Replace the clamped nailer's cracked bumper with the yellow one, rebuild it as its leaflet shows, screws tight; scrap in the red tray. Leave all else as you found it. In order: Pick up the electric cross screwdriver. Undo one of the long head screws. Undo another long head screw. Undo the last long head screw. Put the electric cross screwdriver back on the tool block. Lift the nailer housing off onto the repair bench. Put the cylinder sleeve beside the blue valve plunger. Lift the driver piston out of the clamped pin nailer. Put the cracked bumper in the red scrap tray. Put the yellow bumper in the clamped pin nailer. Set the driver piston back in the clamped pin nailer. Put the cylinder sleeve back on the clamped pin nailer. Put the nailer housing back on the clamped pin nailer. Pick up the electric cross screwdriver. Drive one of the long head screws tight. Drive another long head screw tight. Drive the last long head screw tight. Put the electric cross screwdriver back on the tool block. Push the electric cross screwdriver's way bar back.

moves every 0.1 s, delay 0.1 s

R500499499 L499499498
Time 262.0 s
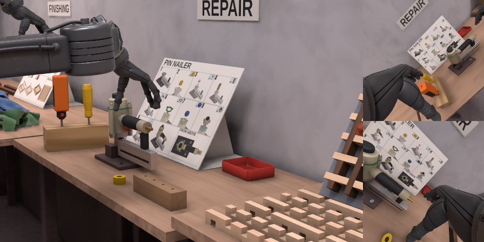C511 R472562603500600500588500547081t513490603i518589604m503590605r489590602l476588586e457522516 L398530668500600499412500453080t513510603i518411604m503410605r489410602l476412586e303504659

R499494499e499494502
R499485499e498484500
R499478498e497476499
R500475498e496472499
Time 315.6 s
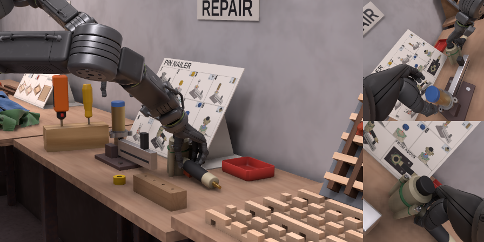C511 R505600607496600506581500558024t513520605i518556606m504557606r490556602l476551592e458524529 L457561652500600500401500490062t513498604i518424606m504424606r489423602l477424591e381487695

L495526500
L496529500t500496500i500501500m500501499
L498526500t501484499i500508500m500504499e510522507
L498520500t500497500i500501500m500501500e508522508
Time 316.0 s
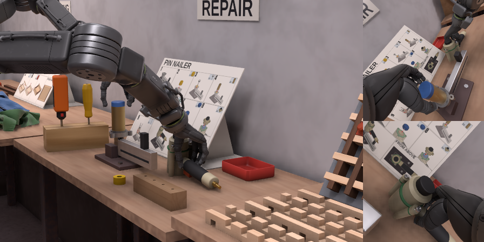C511 R505600607496600506581500558024t513520605i518556606m504557606r490556602l476551592e458524529 L457569652500600500401500490053t513493605i518427606m504428605r489428602l478429593e383491696

Lt500502500m499500500l500500499e505517507
R498498500 L498505500
Lm500499500
Ll499495499
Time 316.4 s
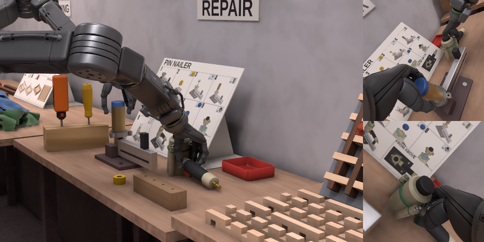C511 R505600607496600506581500558024t513520605i518556606m504557606r490556602l476551592e458524529 L457573652500600500401500490050t513492605i518428606m503429605r489428602l478431593e385496698

Lt500501500
hold
Lt500494500i500505500m500506500r500506500l499502499
Lt500488500i500510500m500511500r500511500l500509500
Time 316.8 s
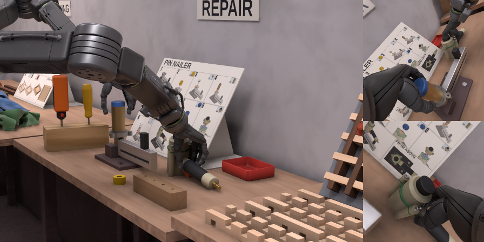C511 R505600607496600506581500558024t513520605i518556606m504557606r490556602l476551592e458524529 L457573652500600500401500490051t513492605i518428606m504429605r489428602l477427592e385496698

Rt503530489r500498500 Lt500488500i500511500m500512500r500512500l500509499
Lt500497500i500502500m500501500r500506500
Lt501484496i500508498m500503499r500503500l500503500
Lt503467487i499516495m500507497
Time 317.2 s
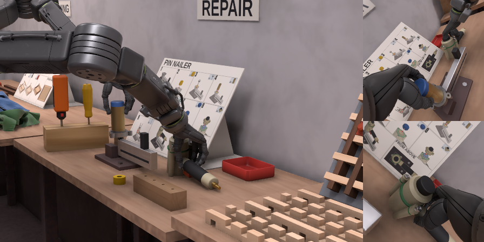C511 R505600607496600506581500558024t513520605i518556606m504557606r490556602l476551592e458524529 L457573652500600500401500490035t513484605i518436606m504437605r489439602l477436592e385496698

Lt505459480i499523493m500512496
Lt505462482i499524493
Lt505462481i499528491m501517495r500503500l500504500
hold
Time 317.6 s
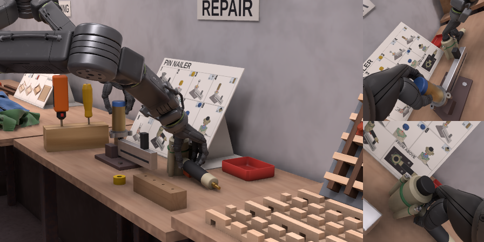C511 R505600607496600506581500558024t513520605i518556606m504557606r490556602l476551592e458524529 L457573652500600500401500490030t513478604i517435605m503436605r489440602l477438592e385496698

Lt504465483i500527492m501516495r500503500
Lt502469487i501522494m501513496
Lt501473490i501519496m501511497
Lt500477492i500517496m500510497
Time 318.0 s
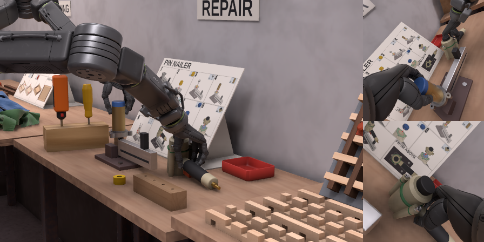C511 R505600607496600506581500558024t513520605i518556606m504557606r490556602l476551592e458524529 L457573652500600500401500490030t514479604i517436605m503437605r489443602l477441592e385496698

R499499500t501523493i499487496m500492497 L498498500t500481494i500515497m500509498
R499498500t500508498i500495499m500497499r500499500 L498490501t500482495
R498497500t500499500i500501500m500501500r500501500l500501500 L498480501t501483495i499514497m501508498
R498496500t500499500r500502500l500502500 L499471500
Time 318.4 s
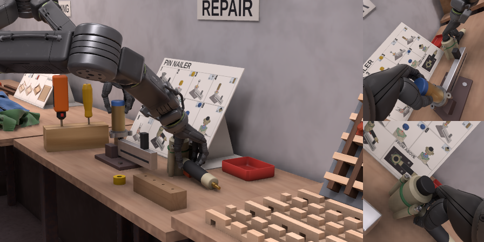C511 R505600607496600506581500558026t513519605i518557606m504557606r490556602l476551592e458524529 L456572652500600500401500489031t512481604i518437605m503437605r489443602l477441592e384496698

R498496500t500499500i500502500m500502500r500503500l500503500 L498466500
R498496500t500498500i500502500m500502500r500503500l500503500 L498467500t502476492i499516496m500509497e490484497
R499495500t500495500i500505500m500505500r500505500l500507500 L498469500t503471490i499518496m500511497e491485497
R499489500t500492499i500509499m500510499r500510500l501514500 L498473501t503470488i500519495
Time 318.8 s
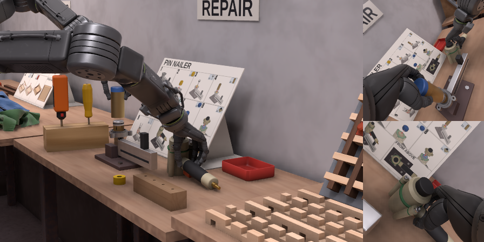C511 R504599607496600506581500558030t513517605i518560606m504559606r490559602l476554592e458524528 L456562652500600500401500490031t512481604i517437605m503438605r489443602l477441592e381491698

R499483500t500490499i500512499m500512499r500512500l500516500 L497475504t503468488i500521495m501512497r500501500l500502500
R499475500t500493500 L491482515500499500500t503470488
R498469500i500505500l501506500 L485488529500498500500t503471489i499520495
R498466500t500499500i500501500m500501500l501503500 L479499545500497500500t503473491i499517496m500511497e469503527
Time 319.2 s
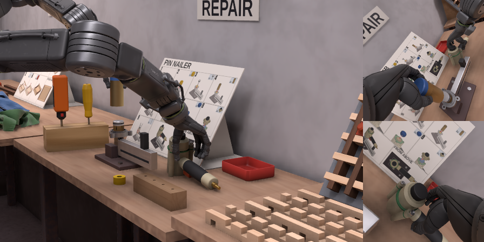C511 R505593607496600506581500558052t513507604i518571605m504571605r490571602l476570592e457523527 L455555654500600500401500489030t512480604i518437606m504438606r490444602l477443592e378488699

R497464501500498500500l500503500 L477508558500496500500t502477493i499515496m500510497e465509531
R496456503500494499500 L479517564500495500500t502480494i499513497m500509497e465514532
R492447505499489499500 L483522567500495500500t502483496i499512498e468519530
R485440509498485498500 L488525567500494500500t502485496i499511498m500508498e473522526
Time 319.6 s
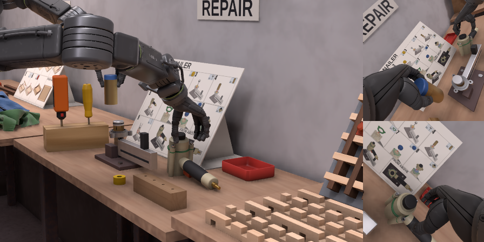C511 R504581607496600506579499561052t513507604i518572605m504572605r490572602l477574592e455519525 L449558672500600500401500485031t512481604i518437605m503438606r490444602l477443592e367490708

R477441514498482498500 L492527567500494500500m500507498
R467453521498482498500 L497529567500494500500e482534523
R460468526498482498500 L501531566501494500500t502478494i499514497m501508498e487535520
R458487527498484498500 L505532565501494500500t502473491i499517496m501510497e494533515
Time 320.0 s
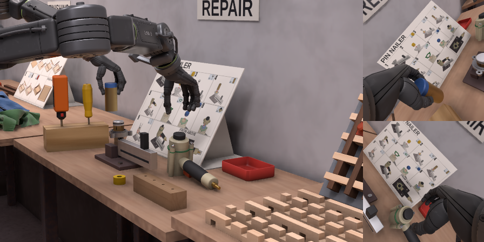C511 R497564612498600503567499575052t513507604i518572605m504572605r490572602l476574592e454514523 L448566694500600499402500479031t513482604i518437606m503438605r490444602l477443592e359498717

R460502525498486498500 L508532562501494500500t502471490i499518495e501527509
R466514521499489499500 L511531556501495500500e507528506
R472520516499491499500 L513530551501496500500e509532505
R481522511499494500500 L514529544501496500500t503473491i500517496
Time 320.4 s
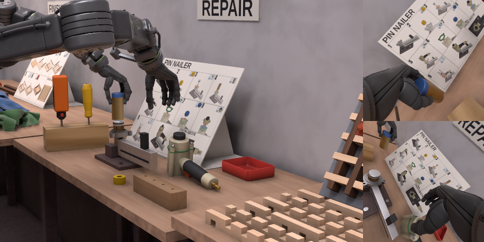C511 R485564620500600501555499584052t513507604i518572605m504572605r490572602l476574592e455512527 L451577714499600500404499473030t512481604i517438605m503438605r490444602l477443592e358507721

R487521507500495500500 L515527539t503474492i500516496
R493518503 L514526531500497499500t502476493i500515497m500509498
R496513501 L512524524t502478494i499513497m500508498
R498508499 L509522515500498499500t502481495
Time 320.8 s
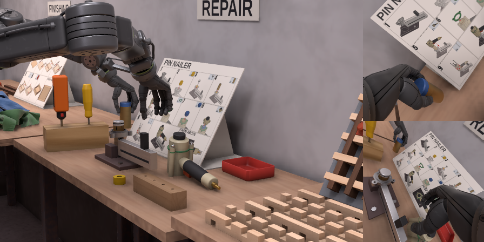C511 R481571623500600500550500587052t513507604i518572605m504572605r490572602l476574592e457513529 L456586726499600499405499470031t512481604i518437606m503438606r490444602l477443592e362517721

L505521508t502483496i499511498m500508498
L503517503t502484496m501507498
R499500500 L501513501t501483496
Lt501481495i500512498
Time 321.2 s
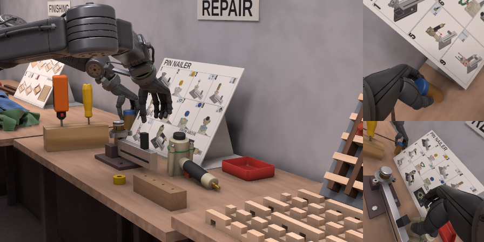C511 R481573623500600501550499587052t513507604i518572605m504572605r490572602l476574592e457514529 L458593729499600499405499468031t513482605i517437606m503438606r490444602l477443592e365522721

Lt501478494i500514497m500508498
L499500499t501477493m500508497
hold
L499500499t501478494
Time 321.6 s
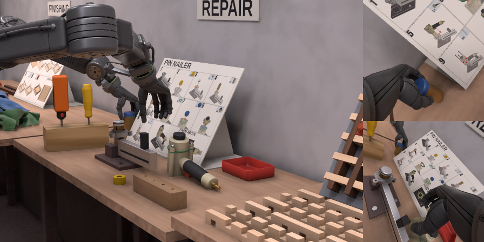C511 R481573623500600501550499587052t513507604i518572605m504572605r490572602l476574592e457514529 L458595729500600500405500468031t513482604i518438606m503439605r490444602l477443592e366523720

hold
hold
hold
R500499499
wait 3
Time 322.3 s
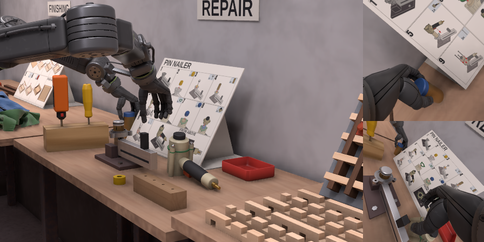C511 R481573623500600501550499587052t513507604i518572605m504572605r490572602l476574592e457514529 L458595729500600500405500468031t512482604i518438606m503439605r490444602l477443592e366523720

L499499499t502483496i499510498m500506499
L499498499t500494499i500503499m500502499
L499497499t500501500i500499500m500499500r500499500l500499500
Lt500501500i500499500m500499500r500498500l500498500
L499496500t500502500i500498500m500498500r500497500l500497500
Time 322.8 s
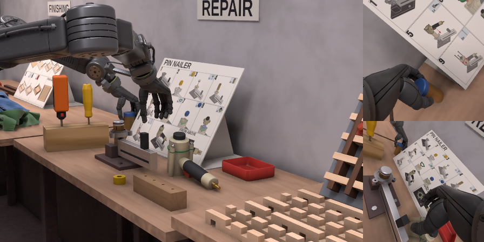C511 R482573623500600501550499587052t513507604i518572605m504572605r490572602l476574592e457514529 L458594729500600500405499468034t512483605i518436606m503437605r489444602l477443592e366523720

L499494500t500502500i500498500m500498500r500497500l500497500
L499489500t500506500i500495500m500495500r500493500l500493500
L499483499t500507500i500495500m500494500r500488500l500489500e499489499
L499476499
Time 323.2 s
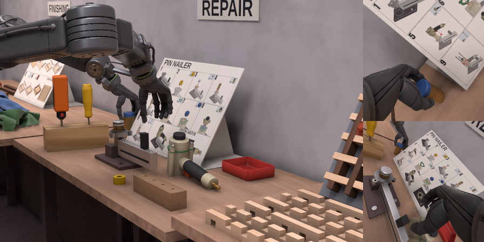C511 R482572623500600501550499587052t513507604i518572605m504572605r490572602l476574592e457514529 L458592729500600500405500468041t512487605i518433606m503434605r489438602l477437592e366522720

L498471499m500498500l500493499
L498472499t500501500
L498474495
L499477483501501500500
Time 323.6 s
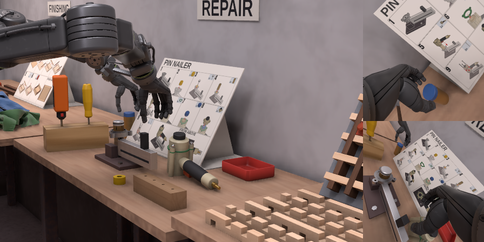C511 R482572623500600501550499587052t513507604i518572605m504572605r490572602l476574592e457514529 L458584729500600500405500468048t512491605i518430606m503430605r489430602l477428591e364518721

L500478468500502500500
L500479451500503500500
L499479439500505500500e505480493
Re501496503 L499481432500506500500e509479490
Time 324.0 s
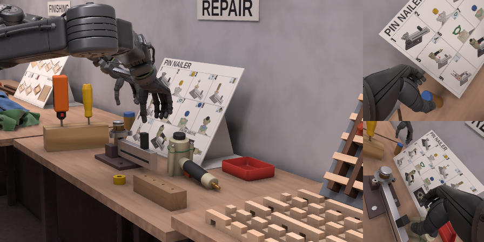C511 R482573623500600501550499587052t513507604i518572605m504572605r490572602l476574592e457514529 L458577719500600500405500470048t512492605i518430606m503430605r489430602l477428591e363513720

L499483429500506500500
L499485428500506500500
L499487428499506500500
L499488428499507500500e521487484
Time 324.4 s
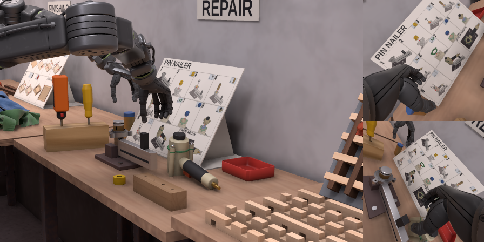C511 R482572623500600501550499587052t513507604i518572605m504572605r490572602l476574592e457513529 L458572696500600501403500477048t512492605i518430606m503430605r489430602l477428591e366507717

L499491430499507500500e524487481
L499493434500506500500
L499495439500505500500
L498497444500505500500
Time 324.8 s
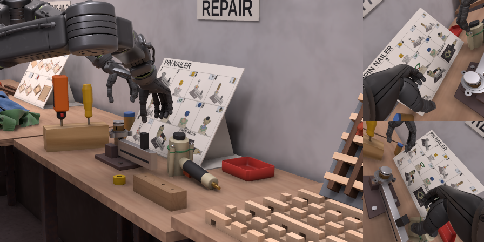C511 R482573623500600501550499587052t513507604i518572605m504572605r490572602l476574592e457513529 L458569674500600501401500483048t512492605i518430606m503430605r489430602l477428591e373502711

L498499450499504500500
L498503456499503500500
L499506463499503500500e520501483
L499511473
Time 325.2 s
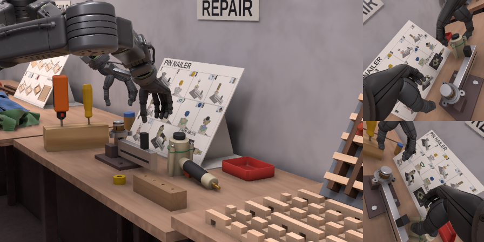C511 R482573623500600501550499587052t513507604i518572605m504572605r490572602l476574592e457513529 L457569658500600500401500487048t512492605i518430606m503430605r489430602l477428591e380501705

L499514483
R498500500 L499515491
L498512496
L498508499
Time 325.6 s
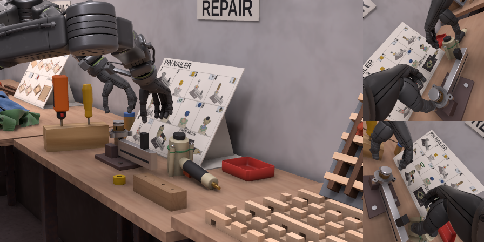C511 R482573623500600501550499587052t513507604i518572605m504572605r490572602l476574592e457513529 L457573652500600500401500489048t512492605i518430606m503430605r489430602l477428591e385502702

hold
hold
hold
hold
L498507500
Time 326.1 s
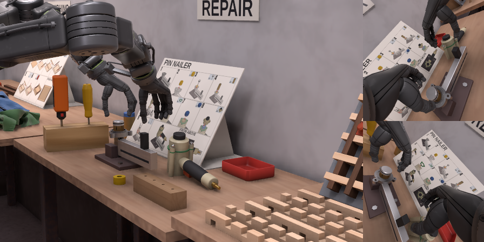C511 R481573622500600501550499587052t513507604i518572605m504572605r490572602l476574592e457513529 L457575652500600500401500489048t512492605i518430606m503430605r489430602l477428591e385504702

L497514500
L497518500
L497516500
L498510501
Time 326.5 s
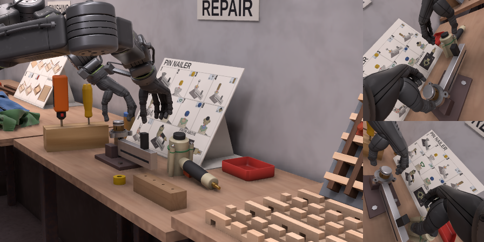C511 R482573622500600501550499587052t513507604i518572605m504572605r490572602l476574592e457513529 L457579652500600500401500489048t512492605i518430606m503430605r489430602l477428591e386506702

hold
hold
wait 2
Lt500495500i500505500m500506500r500506500l500507500
Lt500489500i500511500m500511500r500511500l500513500
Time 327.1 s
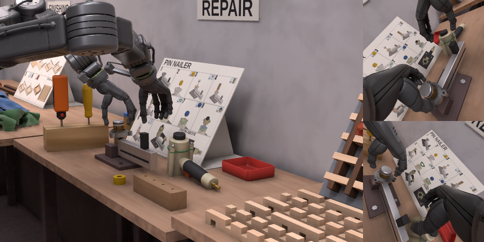C511 R481573622500600501550499587052t513507604i518572605m504572605r490572602l476574592e457513529 L457581652500600500401500489048t512492605i518430606m503430605r489430602l477428591e387508702

Lt500489500i500512500m500512500r500512500l500513500
Lt500489500i500511500r500510500l500506500
Lt500496500m500506500r500505500l500504500
Li500501500r500503500
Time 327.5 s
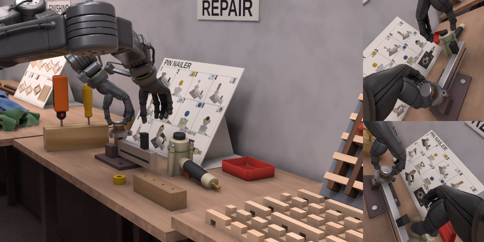C511 R481573622500600501550499587052t513507604i518572605m504572605r490572602l476574592e457513529 L457581652500600500401500489026t512481605i518441606m503442606r489442602l477441591e387508702

L498500500t502484495i499510497m500505498r500505500l500506500
Lt504470488i499517494m501508497
Lt503473490i499516495m501507497
Lt502481494i499513496m501506498
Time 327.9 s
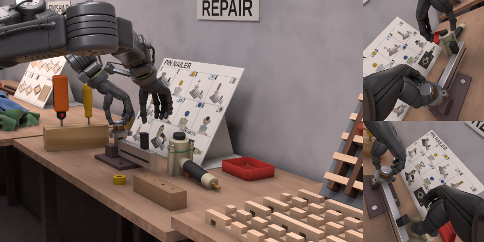C511 R482573622500600501550499587052t513507604i518572605m504572605r490572602l476574592e457513529 L457581652500600500401500489022t513478604i518442606m503444606r489447602l477446591e387508702

Lt501484495
Lt501485495i499512496
Lt501487496i499511497m500505498
Lt501487496i499510497
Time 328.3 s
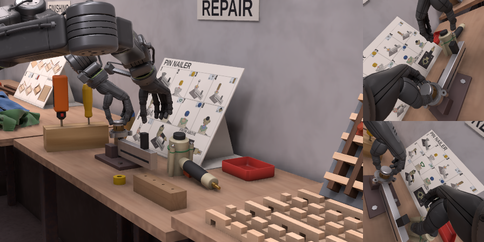C511 R482573622500600501550499587052t513507604i518572605m504572605r490572602l476574592e457513529 L457581652500600500401500489023t512478604i518442606m503443606r489449602l477447591e387508702

Rt500504500i500497500m500497500r500497500l500498500 L498497500t501488497m500504498
Rt500507500m500499500r500496500l500496500 L498488500t501487496e498491498
Rt501520498i499490500m500495500 L498477500t501485496i500511497m500505498e495484498
Rt500503500i500498500m500499500 L499466500t502483495i500512497e492478498
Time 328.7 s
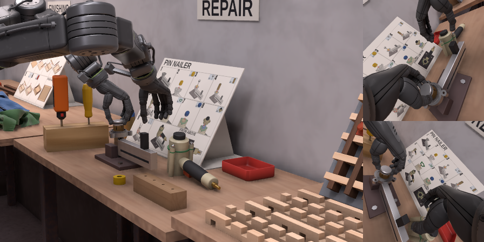C511 R482573623500600501550499587048t513510604i518570605m504570605r490570602l477571592e457513529 L457580652500600500401500489023t512479604i518442605m503443605r489449602l477447591e386507702

Rt500497500m500498500 L499460500t502480494i499513496m501506498
Rt499491501 L499462500t502479493i499514496
L498468500t502478493i499515496m501508498r500502500l500501500
L498473501i499516496
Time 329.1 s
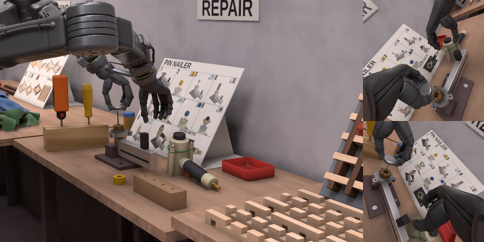C511 R481573622500600501550499587042t513513604i518567605m504568605r490568602l476570592e457513529 L457569652500600500401500489022t512478604i518443605m503443605r489449602l477447591e384500702

R498499502 L497476503
R492497508499501500500 L492479515
R484494517499502500500 L486484528500501500500t502482495i499512497m500507498e475494518
R473492530500505500500 L480489542t502485496i499511497m500506498e465498526
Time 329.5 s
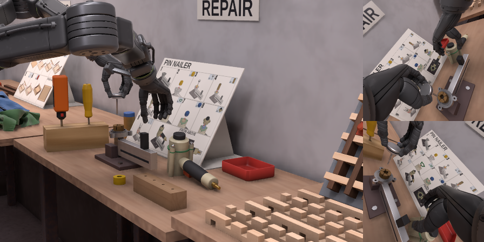C511 R481573623500600501550500587044t513511605i518568605m504568605r490568602l476570592e457513530 L456561653500600500401500489022t512478604i518443606m503444606r489451602l477448591e380497703

R465491540500506499500 L476495550500502500500t502487497i499510497m500505498e460502529
R461492545500508500500 L475499551500502500500t502489497i499509497
R461494544500508500500 L476501548500502500500t501490498i499508498m500504499
R463497541501507500500 L479502543t501489498i499508498
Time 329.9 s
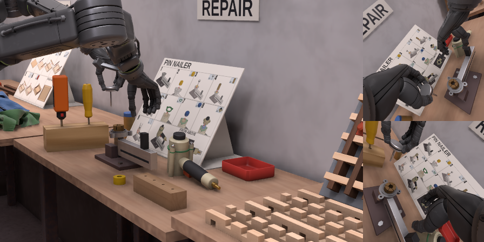C511 R472570634500600500555500583044t513511605i518568605m504568605r490568602l476570592e460509541 L450559667500600500400500491023t512479604i518443606m503444605r489451602l477448591e368497712

R467501536501506500500 L481503537t501484496i499510497m501504498
R471506531500505500500e503497544 L484502531501501500500m501505498
R476511525500505500500e502499538 L487502525
R483515518 L490501519
